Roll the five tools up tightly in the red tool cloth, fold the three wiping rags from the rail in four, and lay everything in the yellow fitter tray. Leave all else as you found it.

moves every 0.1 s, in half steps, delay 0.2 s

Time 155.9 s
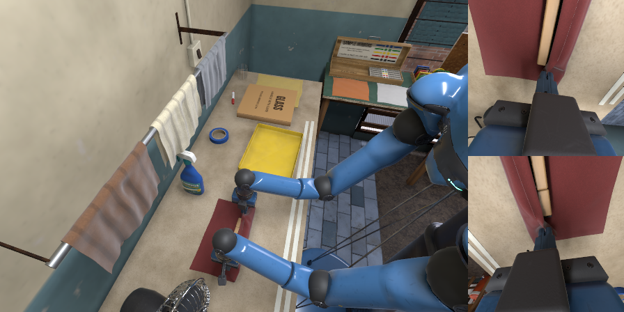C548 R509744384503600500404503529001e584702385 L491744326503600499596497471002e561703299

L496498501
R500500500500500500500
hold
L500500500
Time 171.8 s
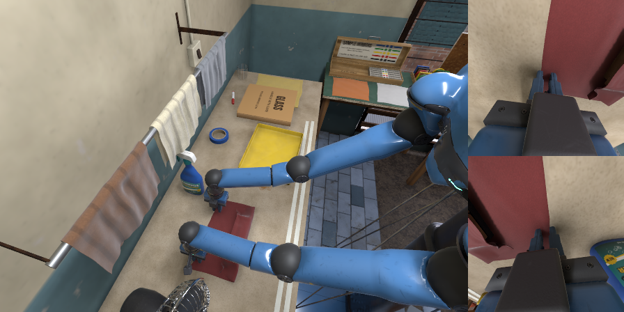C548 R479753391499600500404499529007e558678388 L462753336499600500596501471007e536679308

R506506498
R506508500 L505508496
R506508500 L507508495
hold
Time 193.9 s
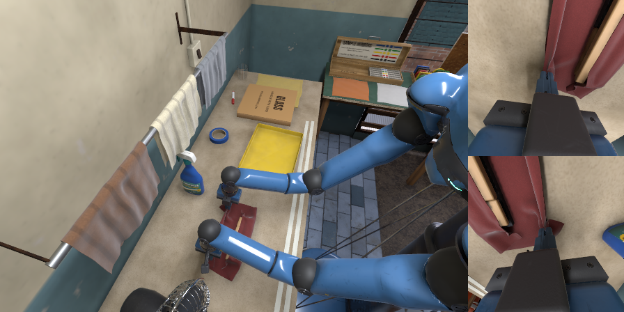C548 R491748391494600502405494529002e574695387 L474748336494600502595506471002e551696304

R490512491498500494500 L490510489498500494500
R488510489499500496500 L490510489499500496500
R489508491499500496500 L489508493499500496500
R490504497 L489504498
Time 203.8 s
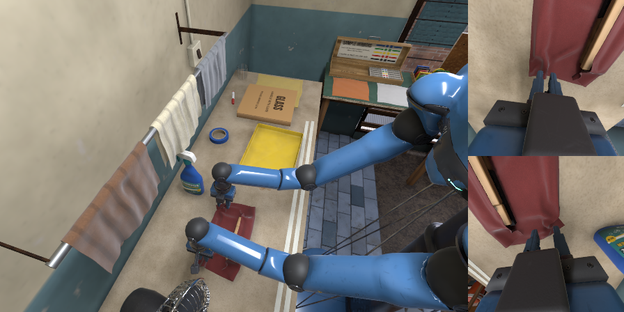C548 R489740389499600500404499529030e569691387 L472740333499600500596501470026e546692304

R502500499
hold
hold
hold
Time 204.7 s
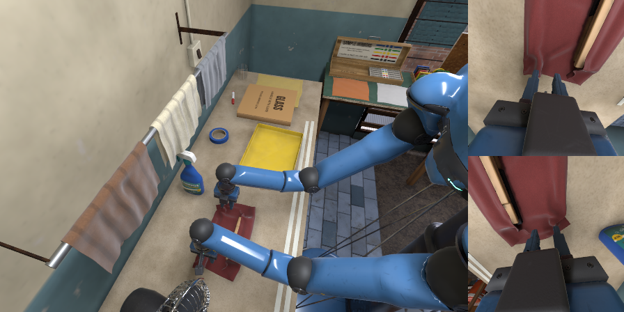C548 R491740387500600500404500529030e571692386 L473740333500600500596500470030e547693304

R521500450
R525500443500500500510
R528500440
R528500440499500498509
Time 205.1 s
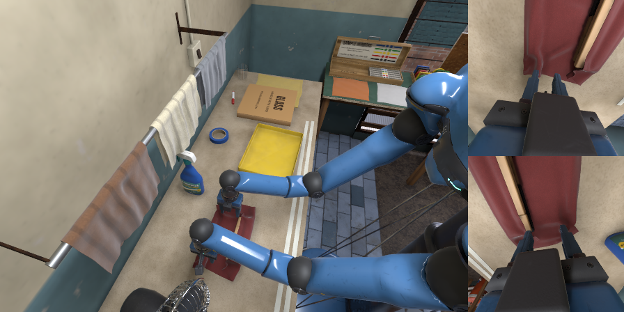C548 R496740376499600500404499529065e575695382 L473740332500600500596500470030e547693304

R526500440
R524500441500500500509
R521500446
R518500455500500500508
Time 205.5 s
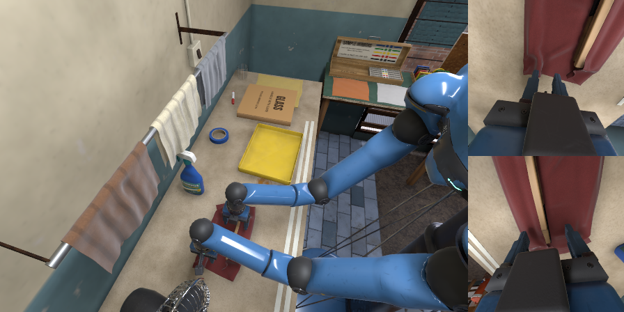C548 R501740363500600500404500529083e579698376 L473740332500600500596500470030e547693304

R514500468
R509500478
R504506486
R500514494
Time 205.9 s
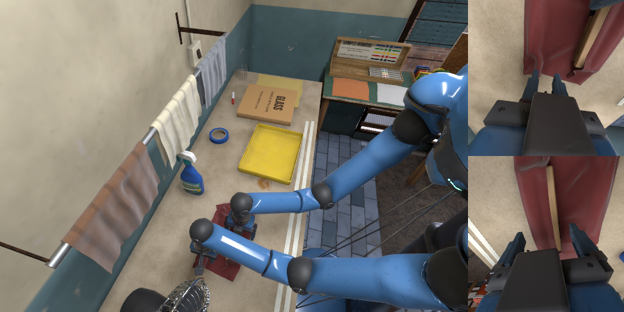C548 R505740355500600501404500529091e581699373 L473740332500600500596500470030e547693304

R499524498
R499532498
R499534498
R499534498
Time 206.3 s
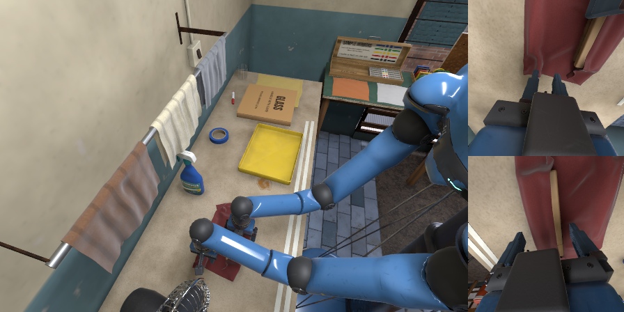C548 R504745354500600501404500529091e581699373 L473740332500600500596500470030e547693304

R499526498
R500518500
hold
R502502499
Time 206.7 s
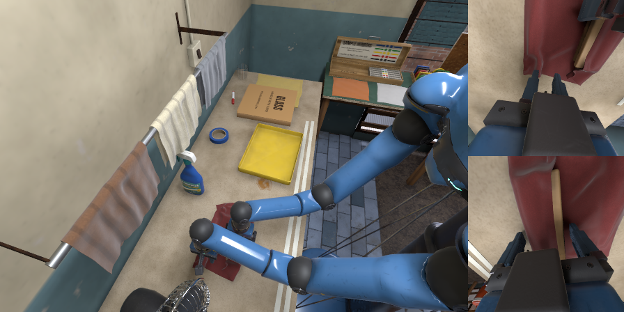C548 R504751354500600501404500529091e582699373 L473740332500600500596500470030e547693304

hold
hold
hold
R498498501500500500496
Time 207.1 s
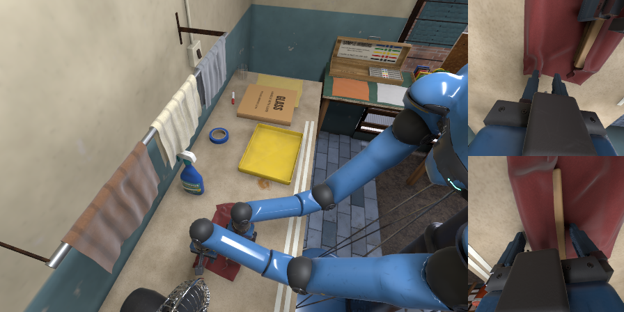C548 R504752354500600500404500529091e582699373 L473740332500600500596500470030e547693304

R496498501500500500491
R496500501
R496500501500500500486
R496498501
R496498501500500500495
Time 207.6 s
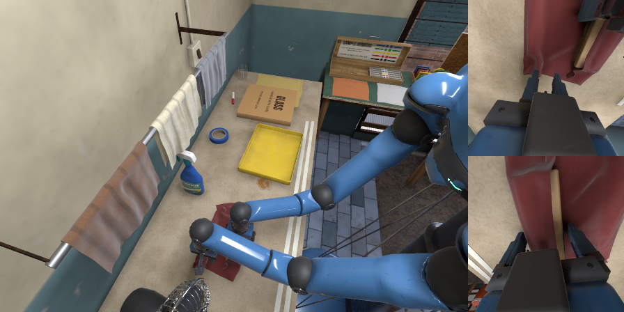C548 R504752354500600500404500529077e581699373 L473740332500600500596500470030e547693304

hold
R498500501500500500496
R496500501
R496498501500500500495
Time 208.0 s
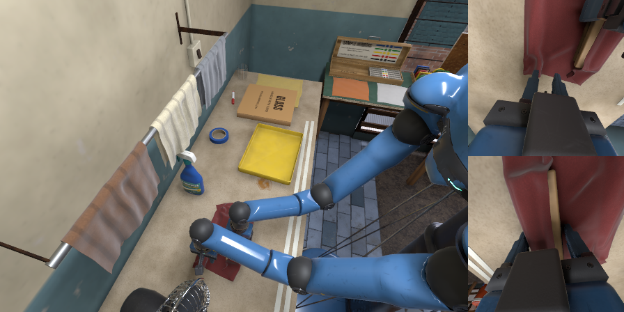C548 R503752354500600500404500529068e580698373 L473740332500600500596500470030e547693304

R496498501
R496500501500500500495
hold
R498500501500500500495
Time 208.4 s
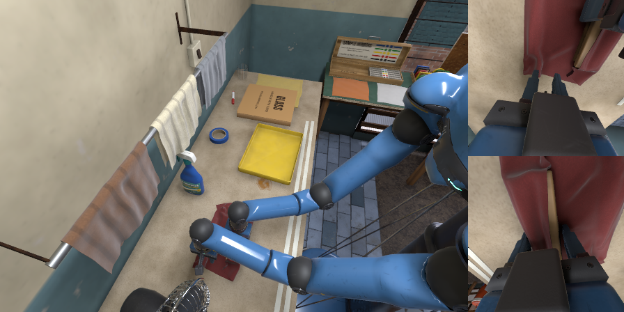C548 R502752355500600500404500529058e579698373 L473740332500600500596500470030e547693304

R496500501
R496500501500500500495
R496498501
hold
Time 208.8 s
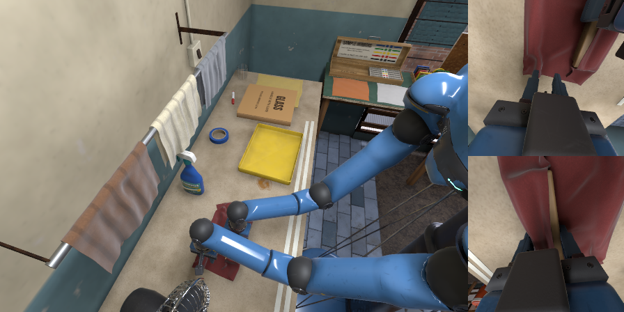C548 R501752355500600500404500529050e579697373 L473740332500600500596500470030e547693304

R498500501
hold
hold
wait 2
R500498500500500500506
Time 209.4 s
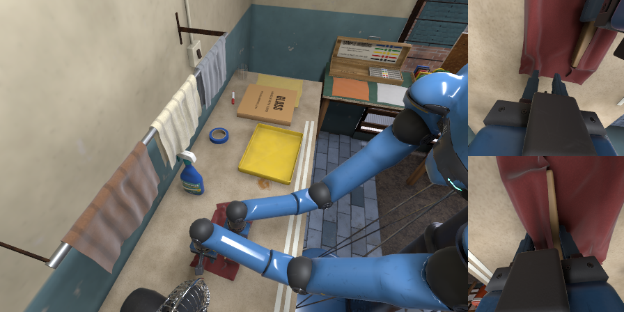C548 R501752355500600500404500529050e578697373 L473740332500600500596500470030e547693304

hold
hold
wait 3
R501500497500500500507
hold
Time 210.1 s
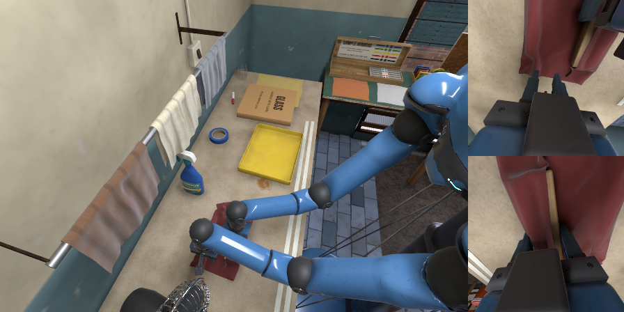C548 R501751355500600500404500529056e578697373 L473740332500600500596500470030e547693304

R502500499
hold
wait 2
R500492500
R500484500
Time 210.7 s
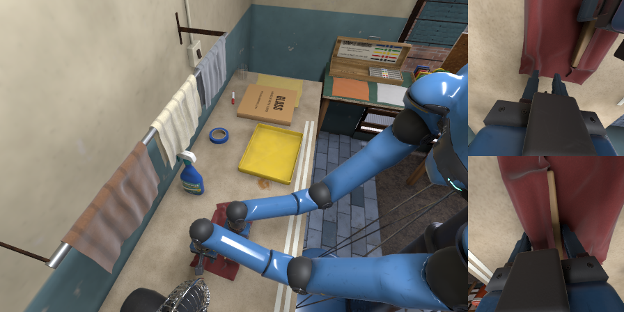C548 R501752355500600500404500529063e578697373 L473740332500600500596500470030e547693304

R500476500
R501468502
R503466501
R503468501
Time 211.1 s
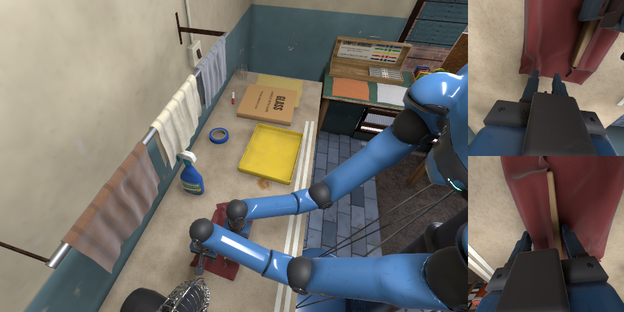C548 R501748355500600500404500529063e578697373 L473740332500600500596500470030e547693304

R501474502
R501480504500500500496
R503490508 L504500499
R503500516500500500492 L508500497
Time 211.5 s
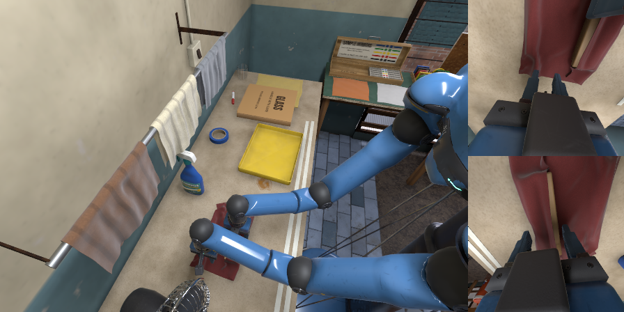C548 R501741355500600500404500529063e578697373 L473740332500600500596500470030e547693304

R505502528 L514502497
R507500538500500500494 L520502495500500500503
R509502545 L525502491
R509504550500500500496 L528504490
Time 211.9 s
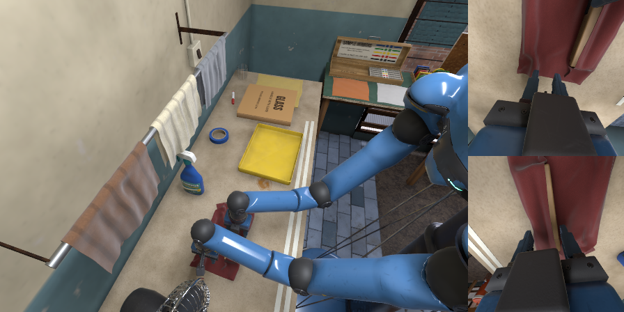C548 R502741360500600500404500529051e579698376 L475740332500600500596500470030e550695303

R508502554 L528504490
R509502556500500500496 L530504489
R511504556 L530504489
R510502552500500500495 L527504493
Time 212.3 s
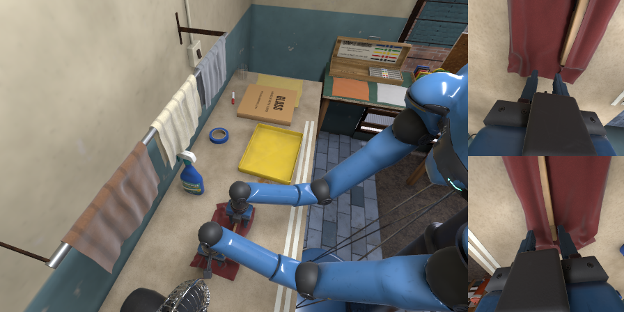C548 R504741371500600500404500529043e582700381 L481741330499600500596501470033e555699301

R509502545 L525504493
R507502538502500499496 L521504493
R504500528 L515502495
R502500518 L509502497
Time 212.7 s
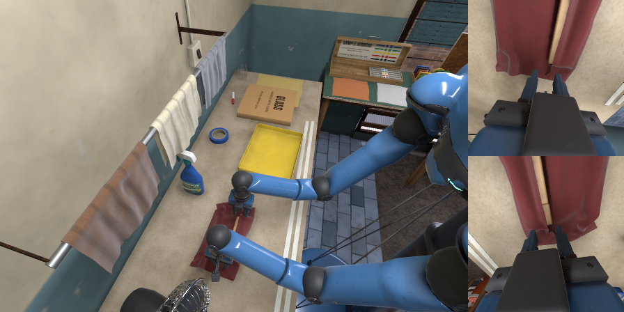C548 R506742382500600500404500529034e584702385 L487742328499600500596501470033e560703299

R503500508 L504500499
hold
hold
hold
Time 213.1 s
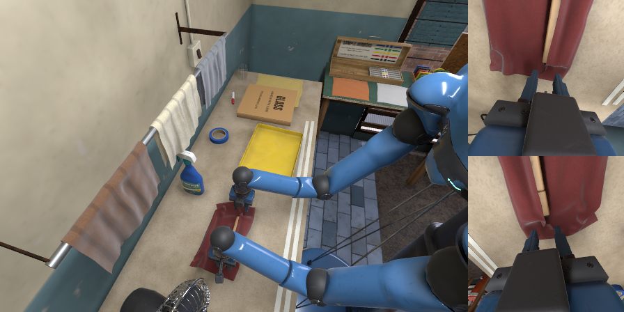C548 R506742386500600500404500529034e584702386 L489743327500600500596500470033e561703299

R500504500 L500504500
R500508500 L500508500
R500514500 L500512500
R498518501 L500518500
R500520500 L500522500
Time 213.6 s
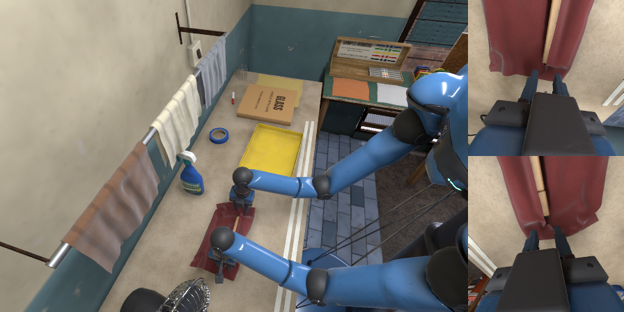C548 R506743386500600500404500529034e584702386 L489744327500600500596500470033e561703299

R501522502 L501522502500500500497
R501522502 L501520502500500500497
R498520501 L500518500
R500516500 L500514500
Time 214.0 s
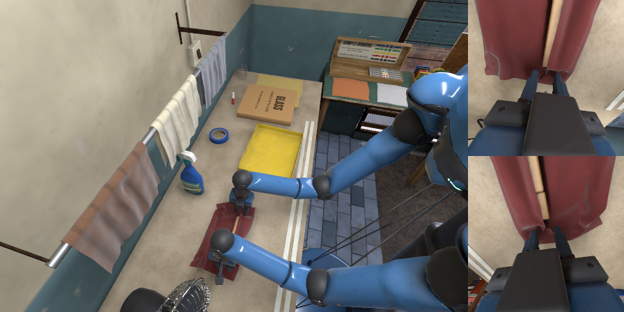C548 R506748386500600500404500529034e585703386 L489749328500600500596500470033e562704298

R500510500 L500510500
hold
L500500500
hold
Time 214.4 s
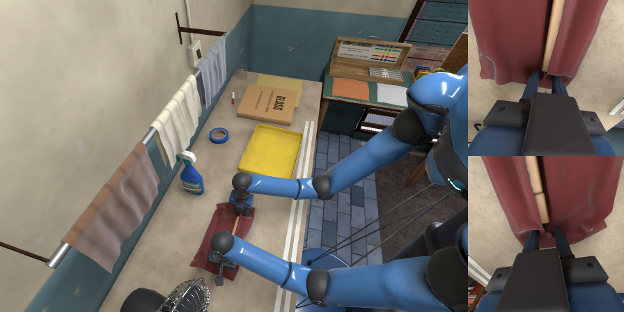C548 R506752386500600500404500529034e585703386 L489751328500600500596500470030e562704298

hold
R500500500500500500492 L500500500500500500494
R500500500500500500485 L498500501500500500488
hold
R498498501500500500479 L498498501500500500482
L498498501
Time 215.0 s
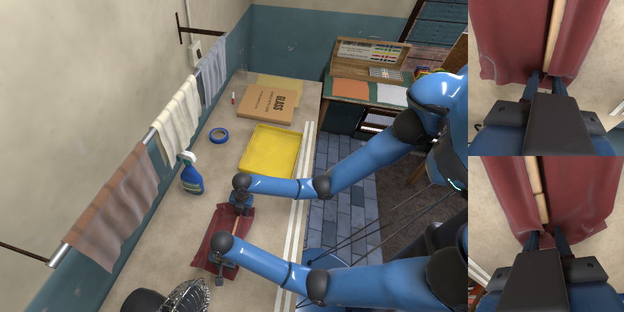C548 R506752386500600500404500529021e585703386 L488752328500600500596500470019e562704298

R500500500500500500495 L498500501500500500496
R500500500 L499500503
R498500501500500500495 L497500503500500500495
hold
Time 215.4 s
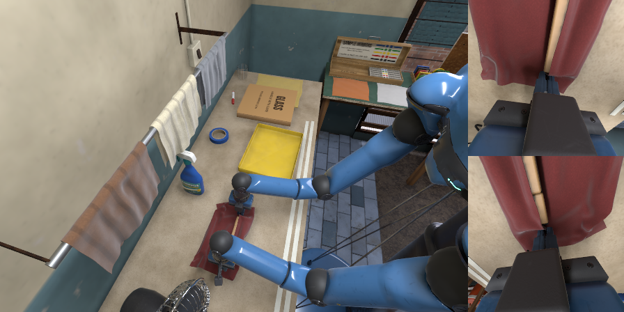C548 R506752386500600500404500529006e585702386 L488752328500600500596500470006e562704299

L498498501
hold
hold
R498500501 L498500501
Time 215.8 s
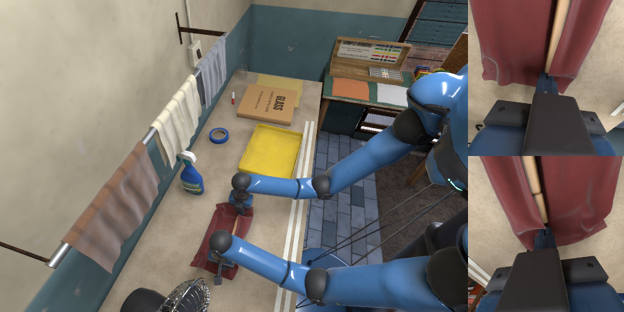C548 R505751386500600500404500529002e585702386 L487751328500600500596500470002e561703299

hold
hold
hold
R501496502 L499496498
R501492502 L499490496
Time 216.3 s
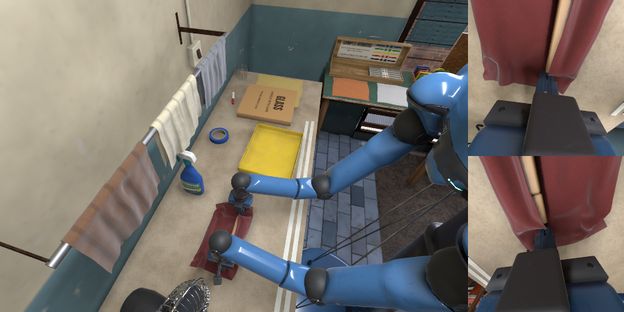C548 R505751386500600500404500529002e584702386 L487751328500600500596500470002e561703299

R501486504 L499484496
R502480506 L501480496
R502478506 L500480494
R502480506 L498480494
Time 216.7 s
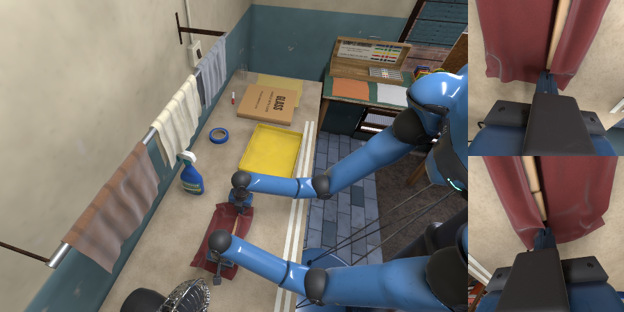C548 R505749387500600500404500529002e584702386 L487748328500600500596500470002e561703299

R499484504 L498482494
R499488504 L498488494
R499492503499500498500 L497494497499500498500
R497496503 L497498499
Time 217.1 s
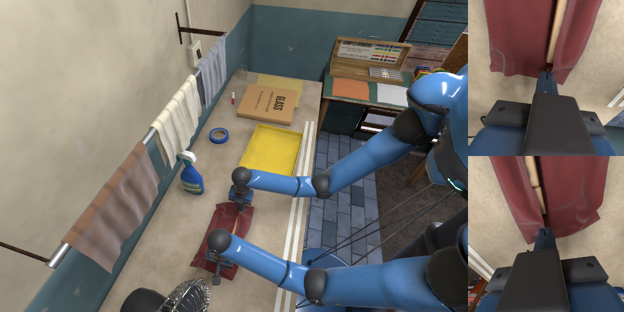C548 R505745388500600500404500529002e584702387 L486745326500600500596500470002e560703299

R495498504499500496500 L496498499498500494500
R494500502495500493500 L492498501497498492500
R492500503495500493500 L491498503497498492500
R493498505497500492500 L492500503498500494500
